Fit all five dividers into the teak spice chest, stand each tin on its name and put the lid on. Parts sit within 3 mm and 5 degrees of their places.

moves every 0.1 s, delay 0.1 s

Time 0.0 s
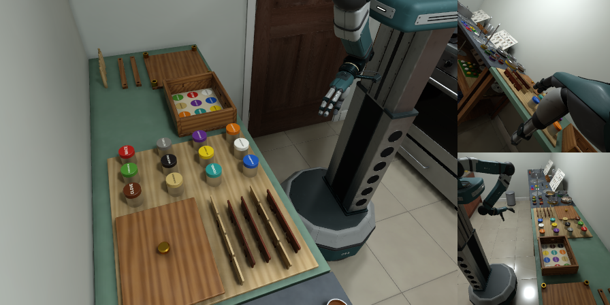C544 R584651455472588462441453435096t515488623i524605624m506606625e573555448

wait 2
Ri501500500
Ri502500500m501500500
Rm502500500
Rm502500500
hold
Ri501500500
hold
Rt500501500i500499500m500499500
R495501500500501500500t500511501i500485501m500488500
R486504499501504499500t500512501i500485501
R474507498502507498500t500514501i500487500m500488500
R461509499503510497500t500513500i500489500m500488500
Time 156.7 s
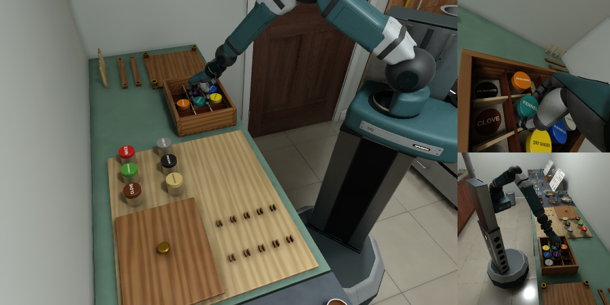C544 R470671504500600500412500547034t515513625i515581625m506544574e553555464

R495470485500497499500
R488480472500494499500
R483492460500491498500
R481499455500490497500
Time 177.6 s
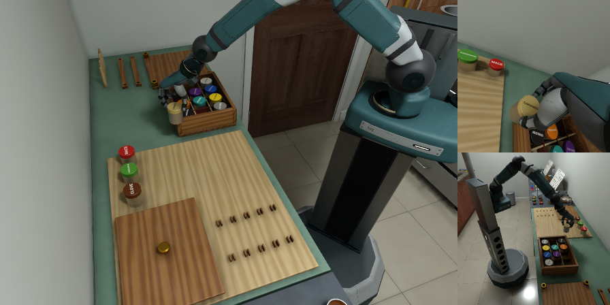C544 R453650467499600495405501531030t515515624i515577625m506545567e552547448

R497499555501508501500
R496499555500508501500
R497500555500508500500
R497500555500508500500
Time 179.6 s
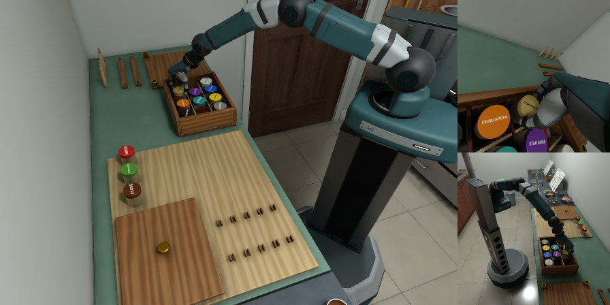C544 R449671515498600495415501553030t515515625i515577626m506545567e545576469

R500506500t500501500i500498500
Rt499499500i500501500
Rt499497500i500503500
hold
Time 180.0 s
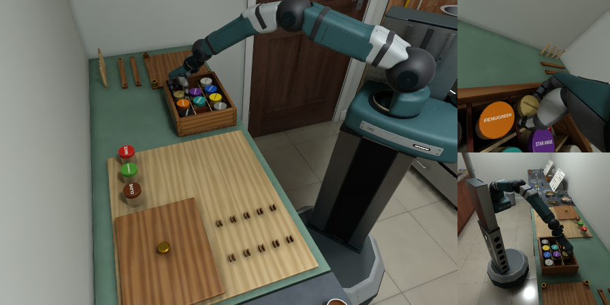C544 R449673514498600496415500553032t515514625i515578626m506545567e545577469

Rt500498500
Ri500501500m500499503
Rm500499505
Rt500501500m500500505
Rm500500504
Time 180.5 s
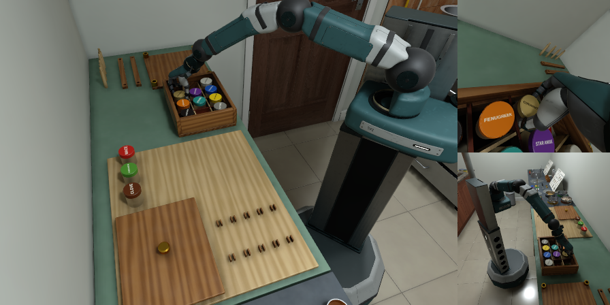C544 R449673515498600496415500553035t515512625i515580625m506543570e545577469

Rm500500503
R501498500
R501490500
R499481498t500496500i500505500
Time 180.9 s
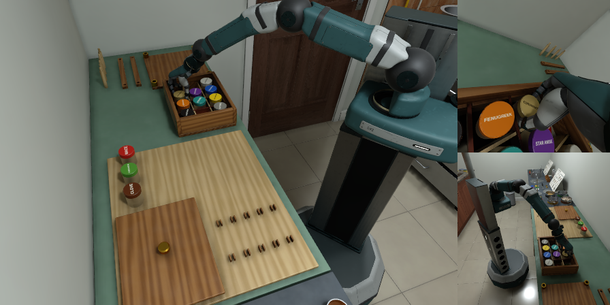C544 R449672515498600496415501553034t515513625i515580625m506544574e545576469

R496473489501497500500
R492472478502494500500
R486481465503491501500
R481494454504489501500
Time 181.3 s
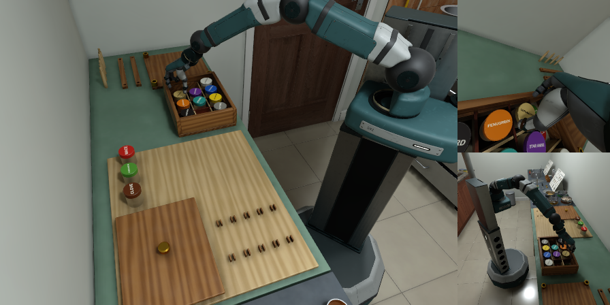C544 R447661508497600498412499547040t515509625i515585625m506544574e545568463

R479499449504487501500
R479500448504487501500
R480500448504487501500
R480500448504488501500
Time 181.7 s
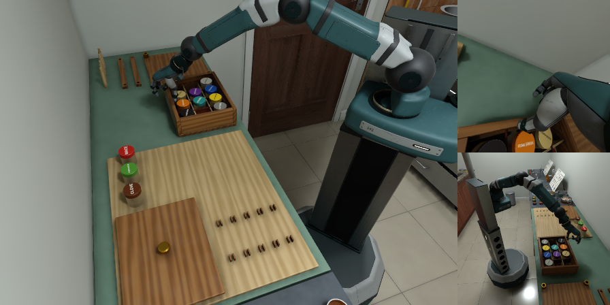C544 R438661486496600504404495529040t515509625i515585625m506544574e542568454

R479500448504488502500
R479500448504488502500
R480500448504488502500
R480500447504488502500
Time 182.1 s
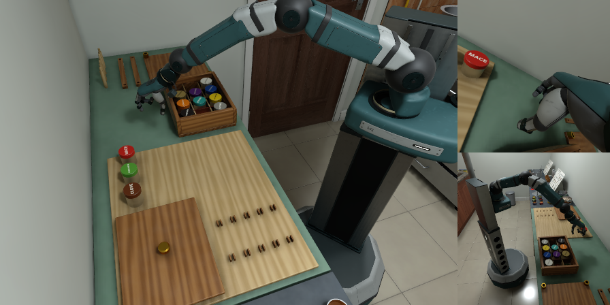C544 R429661464492599509401491510040t515509625i515585625m506544574e538570444

R480500448504488502500
R480500448504488503500
R481501450504489503500
R483502455503490502500
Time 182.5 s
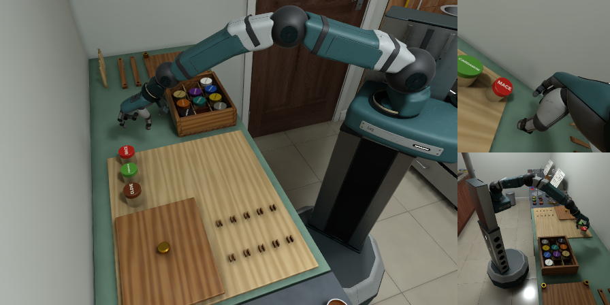C544 R420661442487598513401488491040t515509625i515585625m506544574e535577435

R488507468502493502500
R494512483
R497509493500499501500
hold
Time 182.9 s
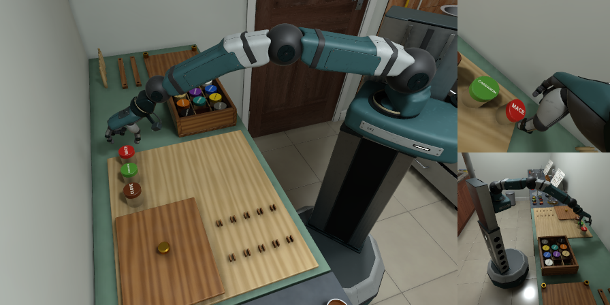C544 R416664431484598514402487482040t515509625i515585625m506544574e533584431

hold
hold
R501509501
R501519501t500503500i500496500
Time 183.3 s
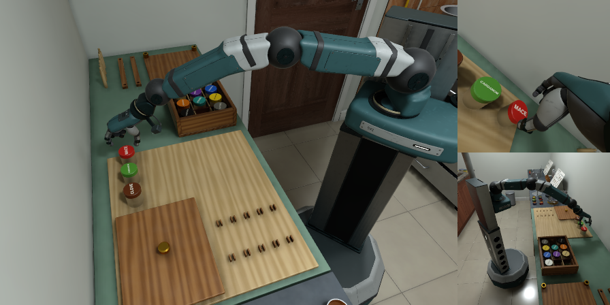C544 R415665430483598514403486482040t515509625i515585625m506544574e533584431

R500522501t500504500
R500519500t500503500
R500511500t500503500i500497500
Rt500499500i500499500
